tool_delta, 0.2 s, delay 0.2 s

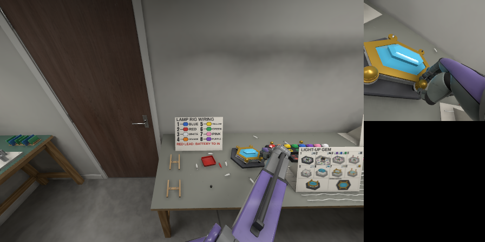R 611 766 596, -1 100 -1, 31 1 95, 18, tips 14 30 122, 24 63 123, 6 64 123, -8 30 75, -17 31 66. Base. Camera 1704, 0 57 82, 100 0 0

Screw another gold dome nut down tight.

R501500500499500600485t503514495i499492498m500493497r500498494l502499493 B500500500
